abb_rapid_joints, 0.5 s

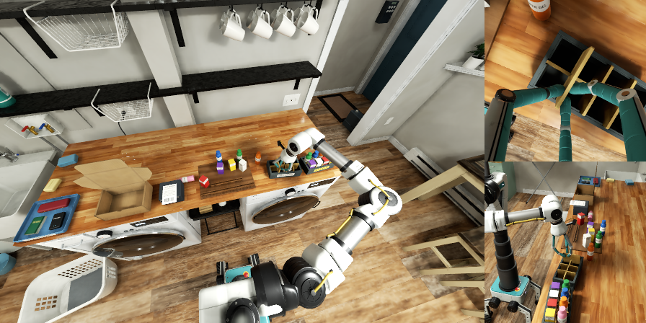R joints 117 66 -109 94 -84 80 -60, 570 -343 1124, 25 5 -97, -5 -100 -7, 7, tips 0 -7 200, 10 6 199, -10 6 199. Torso joints 418. Camera 56 -24 1935, 59 -10 -80, -18 -98 -1
MoveAbsJ [116.6,66.1,-108.6,94.1,-83.6,80.1,-59.9], vmax, fine, tool0;
g_MoveTo 7.0;
Set_thumb [0.0,-6.5,200.1];
Set_index [9.7,6.2,199.2];
Set_middle [-9.8,6.1,199.2];
Set_torso [417.9];

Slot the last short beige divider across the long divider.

MoveAbsJ [113.4,64.6,-109.4,91.9,-83.3,79.1,-61.2], vmax, fine, tool0;
g_MoveTo 3.0;
Set_thumb [0.0,8.1,194.9];
Set_index [6.7,-4.3,196.6];
Set_middle [-7.1,-4.6,196.6];
